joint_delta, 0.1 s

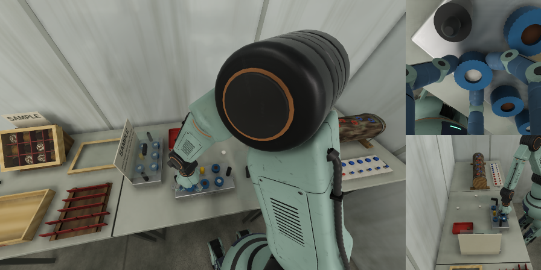R joints -30 20 129 -9 25 114, 302 183 885, -1 0 -100, 23 -97 0, 35, tips 0 -26 146, 24 9 146, -19 16 146. Torso joints 272. Base. Camera 48 190 1519, 63 -17 -75, -25 -97 0

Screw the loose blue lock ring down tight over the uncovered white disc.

R502500497507502697484t500531482i460484472m534474472 B500500500
